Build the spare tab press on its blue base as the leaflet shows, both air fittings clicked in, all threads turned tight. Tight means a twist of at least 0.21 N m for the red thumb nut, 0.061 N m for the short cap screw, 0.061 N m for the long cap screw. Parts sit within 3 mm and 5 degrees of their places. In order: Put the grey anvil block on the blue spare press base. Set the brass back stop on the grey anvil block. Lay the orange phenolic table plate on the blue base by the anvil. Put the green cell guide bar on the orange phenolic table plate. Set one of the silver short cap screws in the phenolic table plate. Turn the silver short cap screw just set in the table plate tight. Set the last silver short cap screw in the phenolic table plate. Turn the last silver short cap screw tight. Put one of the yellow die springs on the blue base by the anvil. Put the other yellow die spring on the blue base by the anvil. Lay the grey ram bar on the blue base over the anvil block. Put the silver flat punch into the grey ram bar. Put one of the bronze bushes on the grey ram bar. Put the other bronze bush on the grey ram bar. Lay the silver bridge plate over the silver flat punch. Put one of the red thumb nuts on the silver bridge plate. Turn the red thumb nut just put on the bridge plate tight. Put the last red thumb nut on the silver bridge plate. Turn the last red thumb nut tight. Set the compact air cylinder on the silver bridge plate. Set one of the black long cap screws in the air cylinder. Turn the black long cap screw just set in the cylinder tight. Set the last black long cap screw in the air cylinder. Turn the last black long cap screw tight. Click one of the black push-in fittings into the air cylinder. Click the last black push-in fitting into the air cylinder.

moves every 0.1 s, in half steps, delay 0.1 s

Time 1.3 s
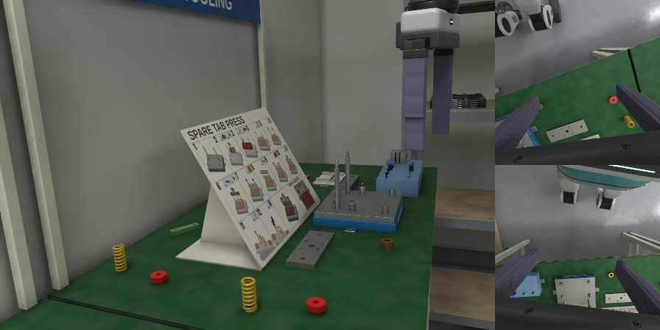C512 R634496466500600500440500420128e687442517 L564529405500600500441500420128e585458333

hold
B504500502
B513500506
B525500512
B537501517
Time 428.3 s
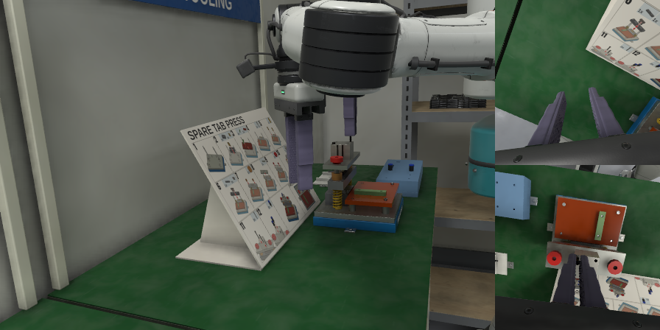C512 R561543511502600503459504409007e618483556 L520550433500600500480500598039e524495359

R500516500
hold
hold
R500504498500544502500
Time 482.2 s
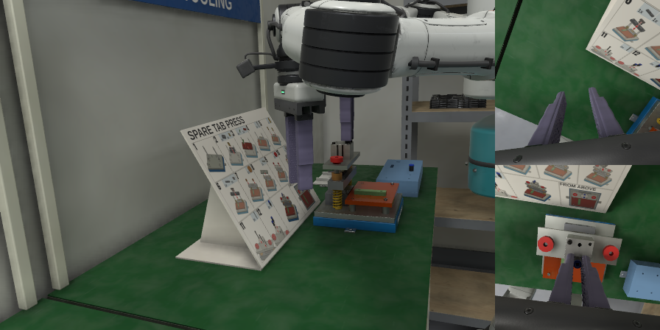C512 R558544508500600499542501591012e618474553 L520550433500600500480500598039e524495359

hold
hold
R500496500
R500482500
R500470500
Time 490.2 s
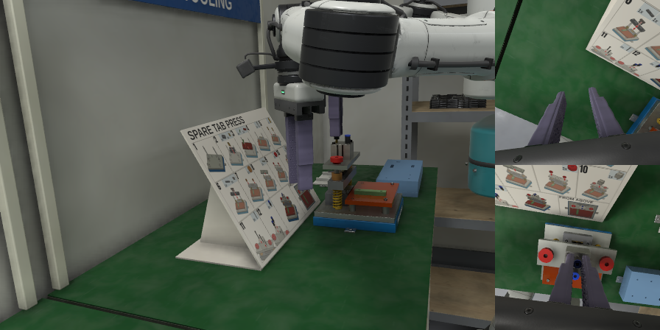C512 R552542511500600500541499591012e615474551 L520550433500600500480500598039e524495359

R500508500
hold
hold
hold
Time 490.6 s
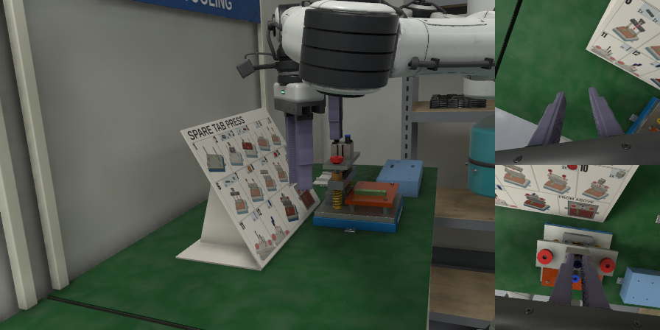C512 R552544511500600500541500591012e615475551 L520550433500600500480500598039e524495359

R500504500
R500510500
R500514500
R500520500
R500524500
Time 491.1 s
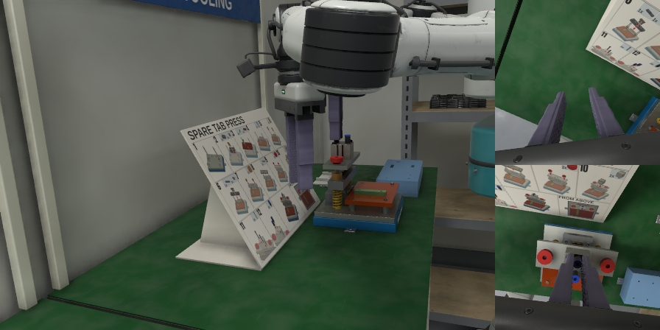C512 R552544511500600501541500591012e615475551 L520550432500600500480500598039e524495359

R500526500
R500528500
hold
R500528500
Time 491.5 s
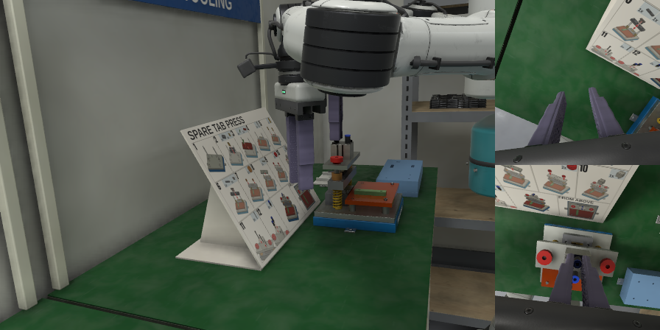C512 R552544511500600501541499591012e615475551 L520550432500600500480500598039e524495359

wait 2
R502518500
R502508500
R502500500
R500494500
R500492500
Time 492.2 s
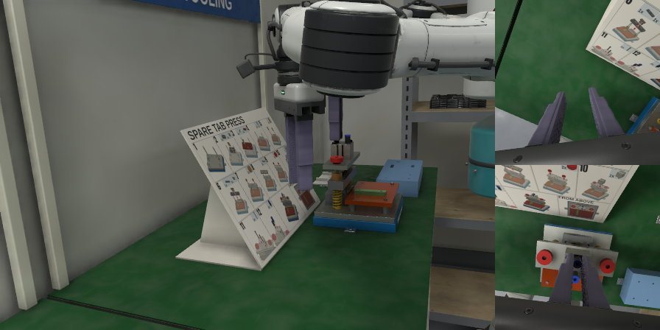C512 R552544511500600500541500591012e615475551 L520550432500600500480500598039e524495358

hold
hold
R500500500
hold
hold
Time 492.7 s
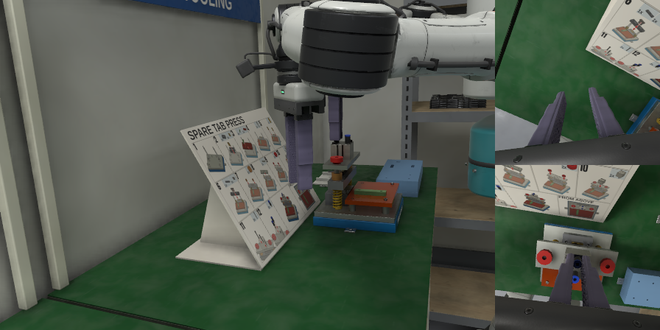C512 R552544511500600500541500591012e615475551 L520550433500600500480500598039e524495359

hold
R502500500500500500511
hold
hold
hold
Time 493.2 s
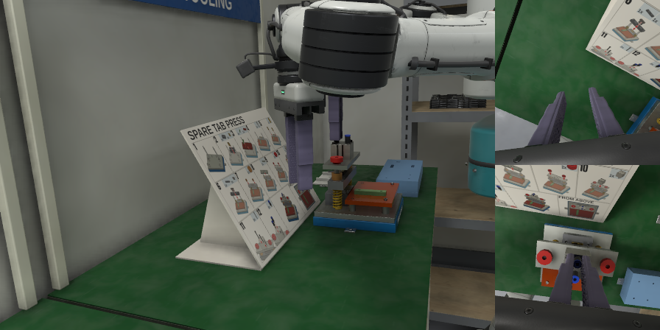C512 R552544511500600500541500591016e615475551 L520550433500600500480500598039e524495359

R500500500
hold
R500494500
R500480500
R500468500
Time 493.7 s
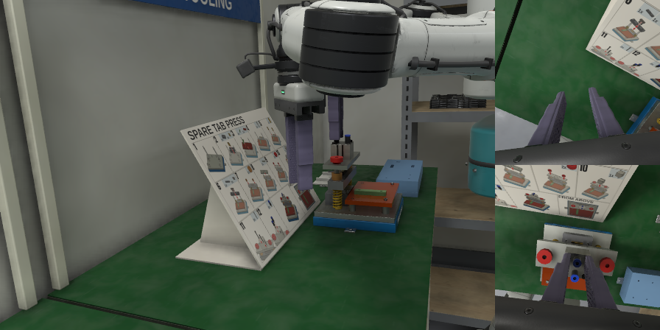C512 R552543511500600500541500591023e615475551 L520550433500600500480500598039e524495359

R500466498
R500474500
hold
hold
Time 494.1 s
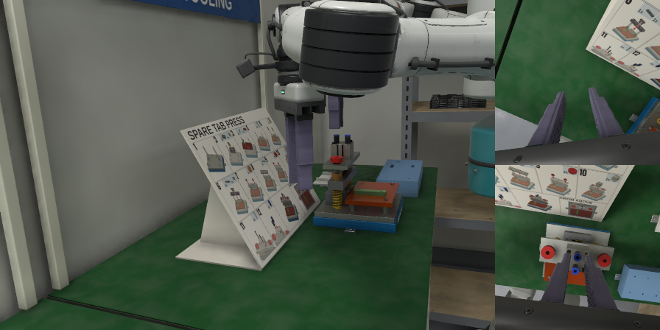C512 R552537511500600500541500591023e615472550 L520550433500600500480500598039e524495359

R500500500
hold
R500496500500500500526
R502488500
R508476503
R525468511
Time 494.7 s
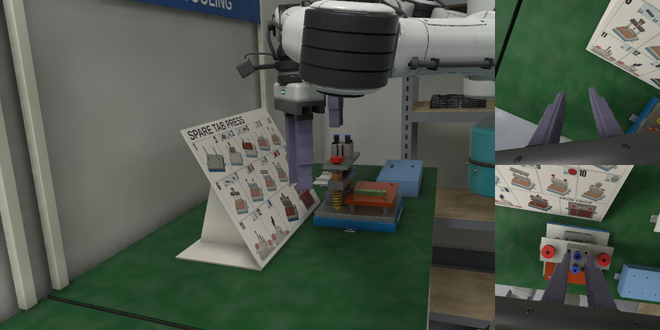C512 R552535511500600500541500591023e615471550 L520550433500600500480500598039e524495359

R547468521
R568474530
R583480536
R589484538
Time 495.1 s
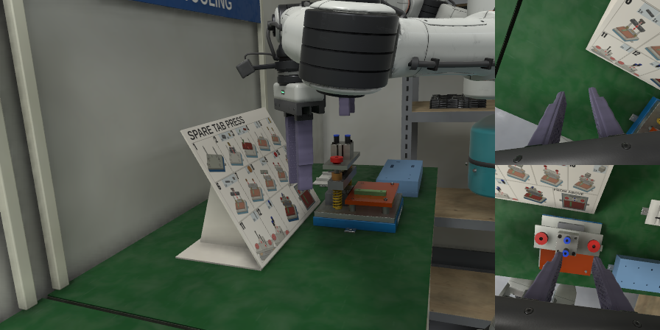C512 R561529515500600500541500591049e624469555 L520550433500600500480500598039e524495359

R589486538
R587486538
R576486531
R555492522
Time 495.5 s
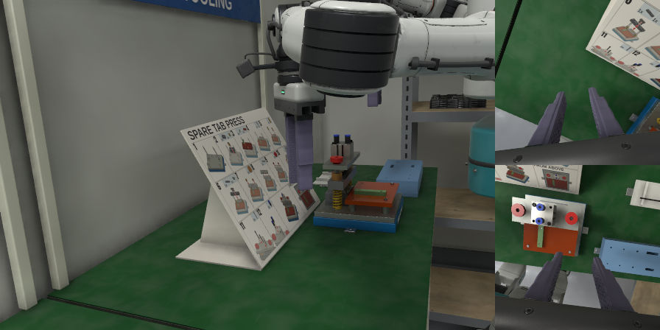C512 R580526523499600500541500591049e643469564 L520550433501600500480500598039e524495358

R532496514
R513498507
R504498502
hold
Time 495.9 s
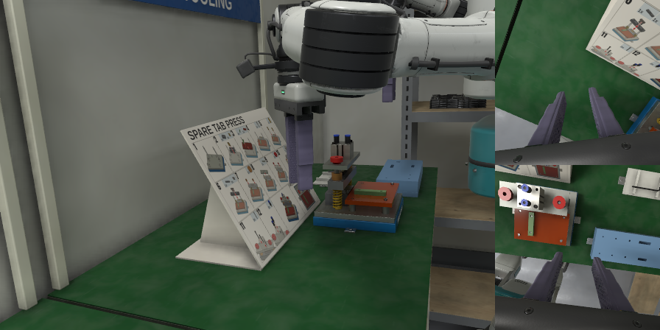C512 R589524527500600500541500591049e651471566 L520550433500600500480500598039e524495358

hold
hold
hold
hold
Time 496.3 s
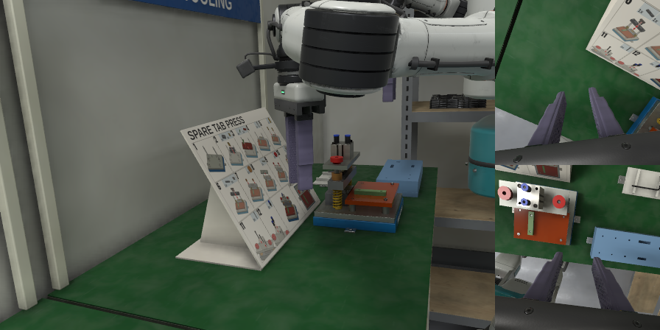C512 R589524527500600500541500591049e651470566 L520550433500600500480500598039e524495359

hold
hold
hold
hold
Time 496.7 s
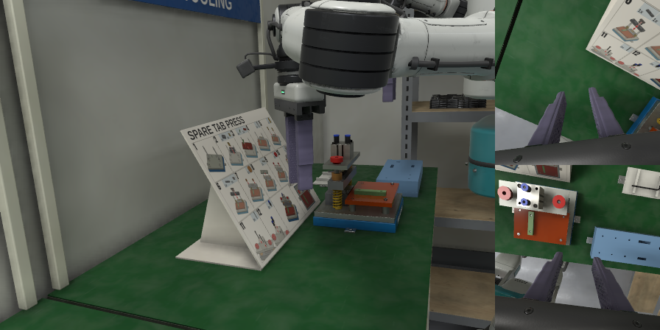C512 R589524527500600500541500591049e651470566 L520550433500600500480500598039e524495359

done
